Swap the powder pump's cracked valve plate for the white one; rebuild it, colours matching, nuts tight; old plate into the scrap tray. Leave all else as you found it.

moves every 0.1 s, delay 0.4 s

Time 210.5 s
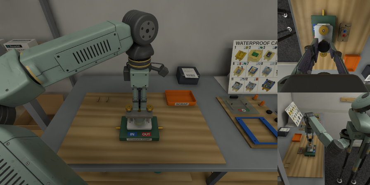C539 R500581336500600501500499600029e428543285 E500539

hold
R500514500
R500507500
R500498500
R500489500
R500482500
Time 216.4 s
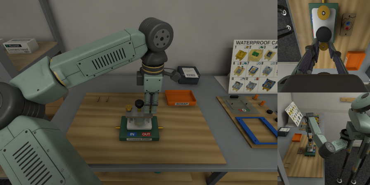C539 R510586335500600500501500600030e432551297 E500539

R498469507
R495465515500499500500
R491476528
R487492539
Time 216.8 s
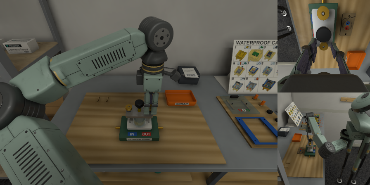C539 R510584335500600500502500600044e432551297 E500539

R485512544
R486527543
R489540533e499509504
R492548524501499501500e495505497
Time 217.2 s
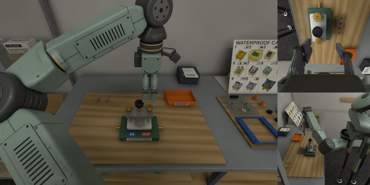C539 R508571342501600500501500600068e436545298 E500539

R494551515e493512499
R497550509
R498542504
R499527501
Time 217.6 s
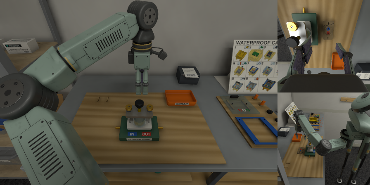C539 R502581358501600499501501600068e438550302 E500539

R500514500
hold
hold
hold
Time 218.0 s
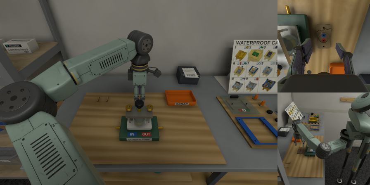C539 R500601363500600500500500600068e435556303 E500539

hold
R500508500
R500516499
R500523499
R500526500
